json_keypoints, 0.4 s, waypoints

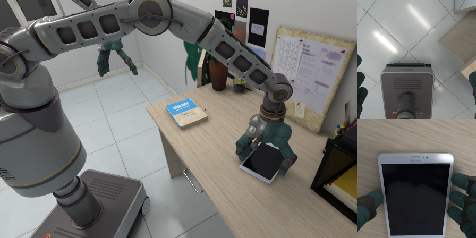R 229 -1004 27, 1 1 -100, 44 90 1, 130, tips 0 -80 232, 37 78 234, 0 78 235, -37 78 235. L 646 -89 215, 0 0 -100, 0 -100 0, 202, tips 0 120 232, 37 -117 234, 0 -117 234, -37 -117 234. Camera -424 -939 747, 73 33 -60, 31 -94 -13
{"right": {"points": [228.0, -1005.0, 147.5, 195.9, -1071.5, 26.7, 261.9, -936.6, 28.3], "thumb": [0.0, -80.5, 231.7], "index": [36.8, 78.1, 234.4], "middle": [0.0, 78.1, 234.6], "ring": [-36.8, 78.3, 234.7]}, "left": {"points": [646.4, -89.6, 335.0, 646.3, -200.3, 214.8, 646.1, 21.4, 215.2], "thumb": [0.0, 119.6, 231.8], "index": [36.8, -116.9, 234.5], "middle": [0.0, -116.9, 234.5], "ring": [-36.8, -116.9, 234.5]}}

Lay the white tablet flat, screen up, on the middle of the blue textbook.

{"right": {"points": [201.5, -978.2, 143.1, 172.1, -1036.6, 21.8, 234.2, -916.1, 24.5], "thumb": [0.0, -76.9, 231.8], "index": [36.9, 76.4, 234.5], "middle": [0.0, 76.3, 234.6], "ring": [-36.9, 76.5, 234.8]}, "left": {"points": [646.4, -89.8, 334.9, 646.3, -200.6, 214.9, 646.2, 21.1, 215.0]}}
